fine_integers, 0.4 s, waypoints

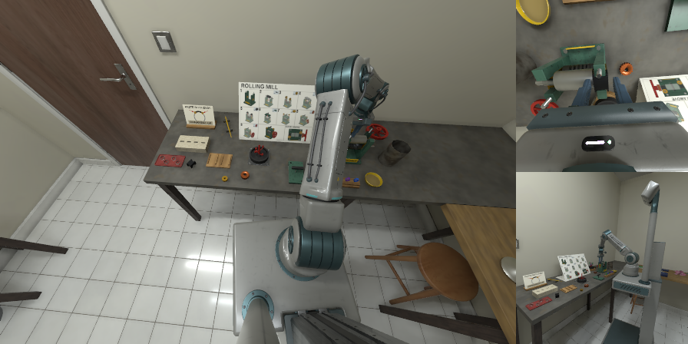R 551 -334 962, -2 0 -100, 16 99 0, 41. Base. Camera -8 145 1565, 53 -4 -85, -8 -100 0
55111,-33377,96205,-2490,-31126,10,4083,0,0,0

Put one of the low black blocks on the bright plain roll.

55127,-33421,97661,-2505,-31142,39,4074,-5,0,-5
